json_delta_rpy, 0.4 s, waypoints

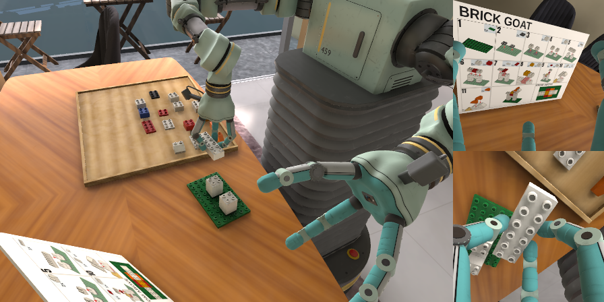R 433 -40 835, 5 0 -100, -100 -5 -5, 29, tips 0 -32 147, 16 10 144, -13 10 145. L 539 399 1049, 92 -2 -39, 31 -57 76, 142, tips 0 82 147, 71 -41 147, -71 -41 147. Base. Camera 718 524 1345, -38 -66 -65, -88 47 4

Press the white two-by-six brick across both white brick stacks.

{"right": {"position": {"x": 25.5, "y": 107.4, "z": 1.9}, "rotation": {"roll": 0.4, "pitch": -0.5, "yaw": 1.5}, "grip": 0.09, "thumb": {"thumb_x": 0.0, "thumb_y": 18.1, "thumb_z": -6.9}, "index": {"index_x": 1.2, "index_y": -9.3, "index_z": -1.3}, "middle": {"middle_x": 0.0, "middle_y": -13.0, "middle_z": -3.7}}, "left": {"position": {"x": 0.0, "y": -0.1, "z": 0.1}}, "base": {"forward": 0.0, "left": 0.2, "turn_left": 0.0}}
